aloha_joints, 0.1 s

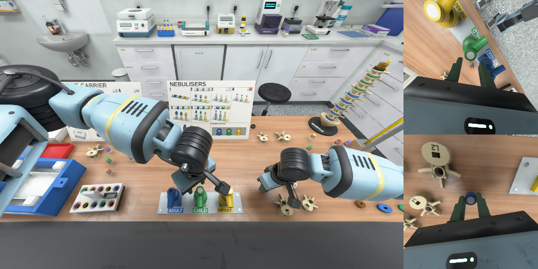R joints 83 61 -92 127 62 -76 53, 348 -257 40, 1 2 -100, -28 96 2, 26. L joints 117 15 -105 123 -93 77 -34, 319 19 156, 0 1 -100, -62 78 0, 38. Torso joints 444. Base. Head 0 50. Camera 169 -1 592, 64 0 -77, 0 -100 0
[2.041, 0.267, -1.826, 2.146, -1.632, 1.338, -0.596, 0.34, 1.457, 1.062, -1.600, 2.211, 1.088, -1.333, 0.920, 0.23, 0.444, 0.000, 0.000, 0.000, 0.000, 0.879]

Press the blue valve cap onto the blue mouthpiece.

[2.086, 0.449, -1.846, 2.190, -1.605, 1.333, -0.743, 0.34, 1.567, 1.090, -1.541, 2.304, 1.224, -1.440, 0.944, 0.12, 0.444, 0.000, 0.000, 0.000, 0.000, 0.878]
